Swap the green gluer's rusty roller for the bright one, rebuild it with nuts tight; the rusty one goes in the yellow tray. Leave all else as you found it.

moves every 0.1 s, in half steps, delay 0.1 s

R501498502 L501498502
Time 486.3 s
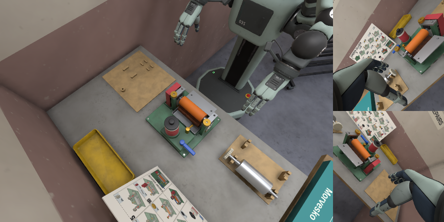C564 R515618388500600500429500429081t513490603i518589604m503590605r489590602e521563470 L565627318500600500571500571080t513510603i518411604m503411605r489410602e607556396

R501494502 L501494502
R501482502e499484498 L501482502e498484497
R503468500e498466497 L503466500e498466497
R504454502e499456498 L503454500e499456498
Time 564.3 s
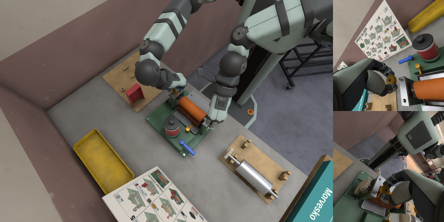C564 R499635337500600500589500545019t511523604i520554605m505556606r491536546e512580389 L529635304500600500529500596019t509479604i520449605m505445605r492464547e590545335

R458498557500544500500t501511497 L508446442500564500500
R453514568500550500500i499497499 L511472426500570500500
R449526573499556499500t502512497 L511506418500572500500t503484496
R446534573499558499500t502514497i499496499 L510544425499572501500
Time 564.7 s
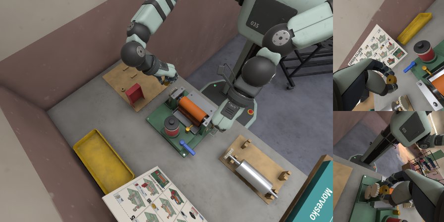C564 R491634348500600500599500516020t511522604i520554605m506556606r491536546e504571402 L530625293500600500567500574019t509478604i520449605m505445605r492464547e606541324

R447542571500558500500t502513497m499492497 L509568440499572501500
R449548570500558500500t501511497i499496499 L508582456499574501500
R453554565500556500500t501513496 L506586467499574501500
R458562562500556500500t501512497e475514562 L505592477499574501500
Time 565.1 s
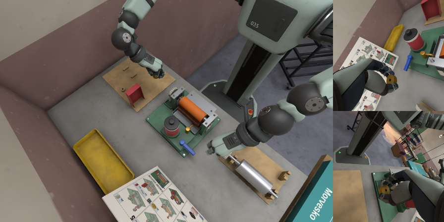C564 R478645365500600500594500467020t512522605i520554605m505556606r491536546e497568420 L532641278500600500598500521019t511478604i520449605m505445605r492464547e612558305

R462566555499556501500 L504592484499572501500
R468572546499556501500t502514496i499495498m500491496 L502592489500570500500t503484496
R477578536500554500500t502516495i499494498 L501590493500570500500
R487570523500546500500m500490496 L501580499499562501500
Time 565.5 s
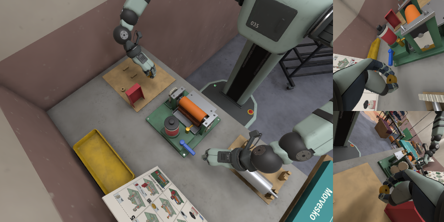C564 R470659375500600500576500435020t512523604i520554605m505555606r491536546e493571430 L532659274500600500597500474019t511478604i520449605m505445605r492464547e606573299

R493556513499536501500 L501566501499550501500
R499540504499520501500t501516495 L503546500499528501500
R503532503t500512497i500496499m500493497 L504534501
R504520501t500511497 L503520503
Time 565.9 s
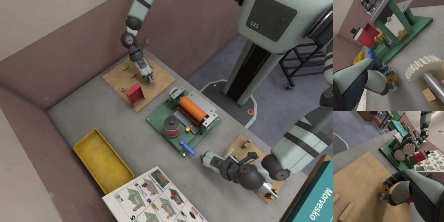C564 R468672378501600500555500417019t513523604i520554605m505555605r491536546e490577435 L532674274500600500581500441019t512478604i520448605m505445605r492464547e599592297

R503510500 L501510501500500500500
Rt501513497 L501502501
Rt501516496i499495499m499492498
Rt501517495m499491497
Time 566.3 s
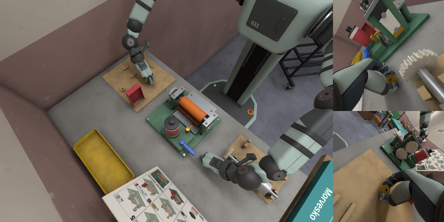C564 R468674378500600499555499417020t513522604i520554605m506555605r491536546e490579434 L532677274500600500580500441019t513478604i520448605m505445605r492464547e598595298

hold
R500500500500500500500i499495498
hold
hold
hold
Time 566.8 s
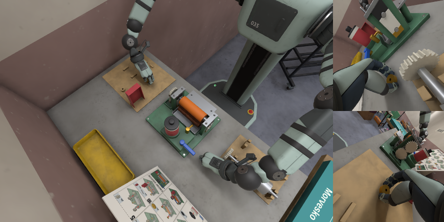C564 R468674377500600499555499417019t513522604i520554604m505555605r491536546e490579434 L532677274500600500581500441019t513478604i520448605m505445605r492464547e598595298

R501498501
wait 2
Lt500484495
hold
Rt500509498i499497500m500495499 Lt500491498i499503499m500505498
Rt500501500i500499500m500499500 Lt500499500i500501500m500501500
Rt500499500i500501500m500501500 Lt500501500i500499500m500499500
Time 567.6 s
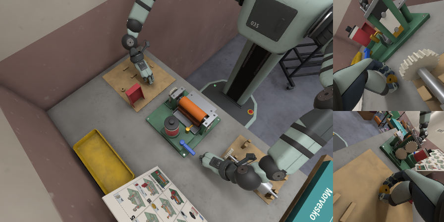C564 R468674378500600499555499417020t513522604i520554605m505555606r491536546e490579434 L532677274500600500581500441019t513479604i520448605m505445605r492464547e599595298

hold
Rt500499500i500501500m500501500 Lt500501500i500499500m500499500
R503500500i500501500m500501500 Li500499500m500499500
Rt500496500i500505500m500505500 Lt500504500i500495500m500495500
Rt500494500i500507500m500506500r500499504 Lt500507500i500490500m500493500r500501504
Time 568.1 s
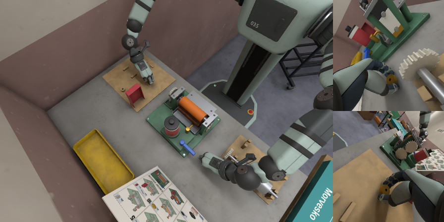C564 R468674378500600500555499417024t513520605i520556605m505557606r491536546e490579434 L532677274500600500581500441023t513481604i520446605m505444605r492464547e598595298

Rt500495500r500497505 Lr500502505
Rt500498500r500498506 Lt500505500i500495500r500502506
Rr500499505 Lr500501505
Lt500501500m501500500
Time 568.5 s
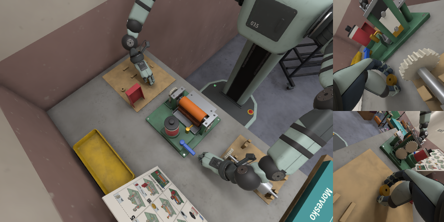C564 R468674377500600500555499417035t513515605i520563605m505563606r491534551e490579434 L532678274500600500581500441037t513487604i520437605m505437605r492466552e599595298

Rr500500502 L501496501t500498500
R503496503 L501492501r500500501
R503490503r500500501 L503484503t500497500
R503476503 L503474503
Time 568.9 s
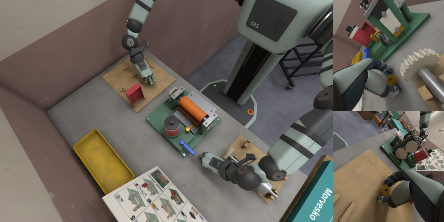C564 R468674377500600499555499417035t513515605i520563605m505563606r491534555e490579434 L532677274500600500581500441037t513486604i520437605m506437605r492466555e599595298

R507460496 L503460503
R518446484501498501500 L504446507500504500500
R533434468501494501500 L504432520500506500500
R549424450500492500500 L506418535500508500500
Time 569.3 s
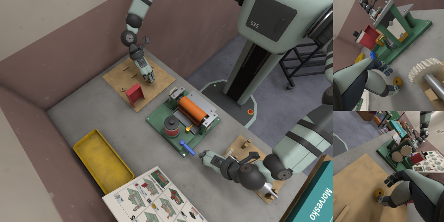C564 R469667376500600500556500417035t513515605i520563605m505563606r491534555e492573435 L532669274500600500580500440035t513485604i520437605m506437605r492466555e600588298

R561420437499490499500 L505408551500510500500
R568422432500490500500 L504410564500510500500
R572426428501490499500 L503418576500510500500
R574430424499492499500 L504426583501510499500
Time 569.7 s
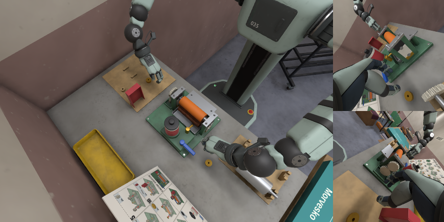C564 R481650364500600500562500421035t513515605i520563605m505563606r491534555e498562430 L532651284499600500576500435035t513485604i520437605m506437605r492466555e603570301

R571440427499492499500 L504438583501510499500
R570450428500492500500 L503452582500510500500
R560468438500492500500 L503474571500508500500
R545490454500494500500 L503500549
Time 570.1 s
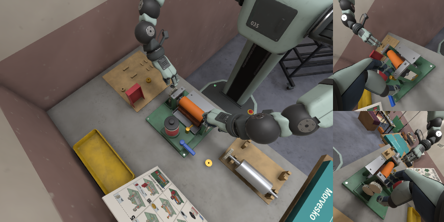C564 R498636346500600500567500426035t513515605i520563605m505563606r491534555e505555420 L532636304500600500570500429035t513485604i520437605m506437605r492466555e606553311

R526510475499496499500 L502516527501502499500
R511516488 L500518511
R501512499 L499514504
R500506503
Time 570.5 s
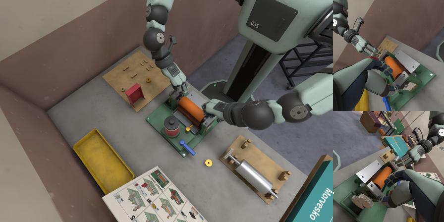C564 R503638341500600500569500428035t513515605i520563605m505563606r491534555e505556417 L532639309500600500569500428035t513485604i520437605m506437605r492466555e604553311

R502502504 L504502501
L504500501
hold
R501500501
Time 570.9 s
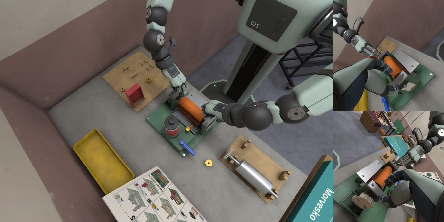C564 R503639341500600500569500428035t513515605i520563605m505563606r491534555e505556416 L532640309500600500569500428035t513485604i520437605m506437605r492466555e604554311

hold
hold
hold
R503496503
Re496506502
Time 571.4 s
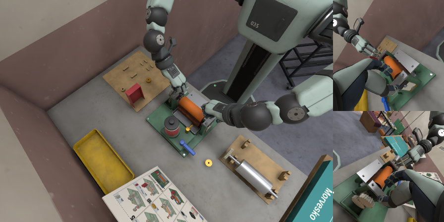C564 R503639341500600500569500428035t513515605i520563605m505563606r491534555e505556417 L532640309500600500569500428035t513485604i520437605m506437605r492466555e604554311

hold
hold
hold
R506512500t500503500i500498501m500498500 L500512500t500497500i500502500m500503500
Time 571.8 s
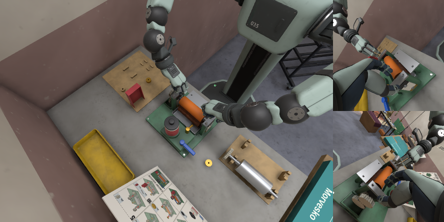C564 R503638341500600500569500428035t513515605i520563605m505563606r491534555e505557417 L532640309500600500569500428035t513485604i520437605m506437605r492466555e604554311

R507528501t500505499i499498500m500497499 L499524501t500495500i499502500m500502500
R506534503t500501500i500499500m500498500 L499530501t500499500i500501500m500501500
R503530503t500501500i500499500 L501528501t500497500i500501500m500502500
R501518501t500499500 L503518503t500501500m500501500
